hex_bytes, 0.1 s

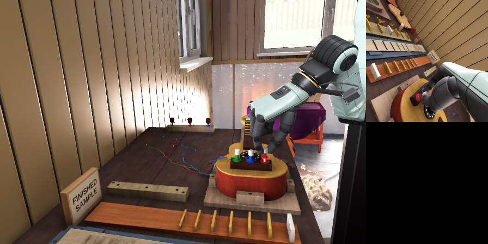R 193 259 614, -10 98 20, -99 -8 -14, 0, tips 20 43 148, 22 69 150, 8 54 76, -13 51 68. Base. Camera 397, -1 28 96, 100 5 0

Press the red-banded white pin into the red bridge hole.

800800800800800800FFF800800800800800800800800800800800800800800800
